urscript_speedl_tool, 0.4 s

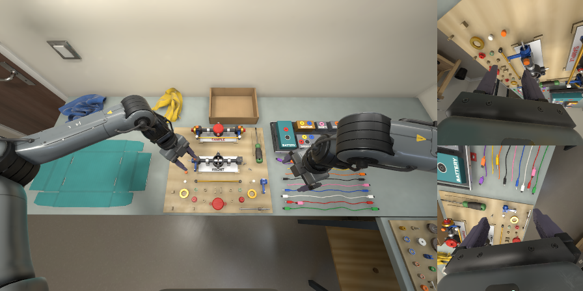R 261 547 135, 0 100 0, 33 0 -94, 94. L -124 628 207, 39 88 -26, 57 0 82, 52. Base. Head 0 66. Camera 769, 0 91 41, 100 0 0

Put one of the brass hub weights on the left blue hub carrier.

speedl(in_tool([0.000, 0.000, 0.000, 0.00, 0.00, 0.00]), a=5) # right
rq_move(0) # right
speedl(in_tool([-0.025, -0.074, 0.010, 0.56, 0.07, 1.11]), a=5) # left
rq_move(113) # left
set_base([0.000, 0.000, 0.000])
set_head([0.00, 0.00])
